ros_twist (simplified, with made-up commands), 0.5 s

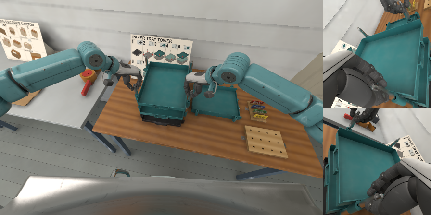R 477 -115 275, 0 0 -100, 76 64 0, 8, tips 15 33 124, 24 55 125, 7 58 126. L 510 139 276, 0 -1 -100, -62 78 0, 8, tips 15 -35 125, 24 -57 126, 7 -59 125. Base. Camera 104 2 716, 56 2 -83, 3 -100 0

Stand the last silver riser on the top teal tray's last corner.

right_twist: {linear: {x: -0.001, y: 0.002, z: -0.024}, angular: {x: 0.00, y: 0.00, z: 0.00}}
right_gripper: {position: 0.004}
right_thumb: {thumb_x: 0.000, thumb_y: 0.000, thumb_z: 0.000}
right_index: {index_x: 0.000, index_y: 0.000, index_z: 0.000}
right_middle: {middle_x: 0.000, middle_y: 0.000, middle_z: 0.000}
left_twist: {linear: {x: 0.000, y: 0.001, z: -0.024}, angular: {x: 0.00, y: 0.00, z: 0.00}}
left_gripper: {position: 0.000}
left_thumb: {thumb_x: 0.000, thumb_y: 0.000, thumb_z: 0.000}
left_index: {index_x: 0.000, index_y: 0.000, index_z: 0.000}
left_middle: {middle_x: 0.000, middle_y: 0.000, middle_z: 0.000}
cmd_vel: {linear: {x: 0.000, y: 0.000}, angular: {z: 0.000}}
